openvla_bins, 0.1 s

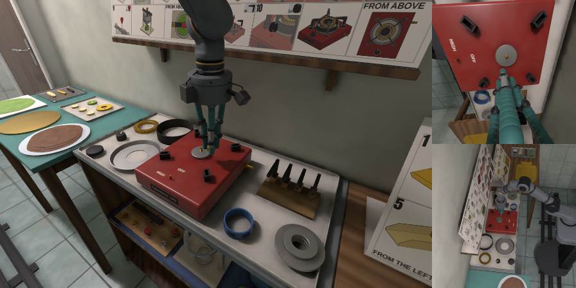R -13 5 555, 0 83 55, -9 -55 83, 21. Base. Camera 434, 0 -83 -56

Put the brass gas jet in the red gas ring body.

121 125 134 128 123 124 1 128 128 128
